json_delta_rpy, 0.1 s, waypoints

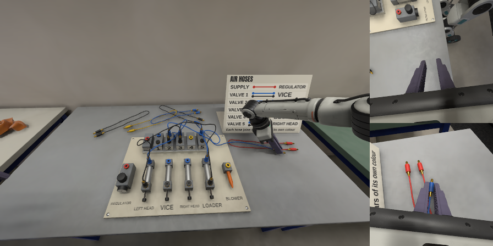R 480 -449 19, -29 -65 -70, -91 42 -2, 13. L 272 464 198, -2 -34 -94, -100 0 1, 27. Base. Head -1 44. Camera 152 0 511, 72 -1 -69, -1 -100 0

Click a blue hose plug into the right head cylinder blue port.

{"right": {"position": {"x": -0.5, "y": 0.0, "z": 7.5}, "rotation": {"roll": 0.5, "pitch": 0.8, "yaw": 0.0}, "grip": 0.00}, "left": {"position": {"x": 0.4, "y": -1.0, "z": 0.3}, "rotation": {"roll": 0.4, "pitch": -0.4, "yaw": -0.3}}, "base": {"forward": 0.1, "left": 0.0, "turn_left": 0.0}}
